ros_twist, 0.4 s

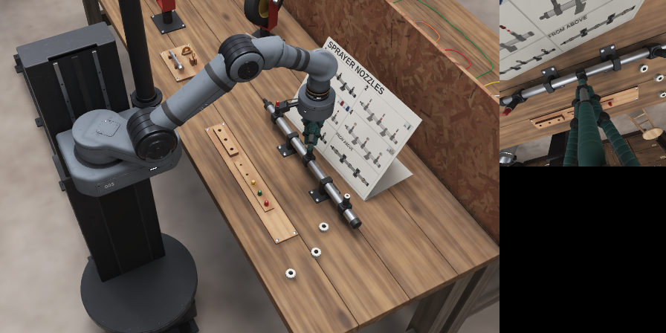R 216 557 126, 0 -1 -100, 92 39 0, 11. Base. Camera 1163 -137 1426, -56 29 -77, 46 89 0

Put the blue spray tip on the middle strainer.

twist: {linear: {x: 0.000, y: 0.000, z: 0.000}, angular: {x: 0.00, y: 0.00, z: 0.00}}
gripper: {position: 0.026}
cmd_vel: {linear: {x: 0.000, y: 0.000}, angular: {z: 0.000}}
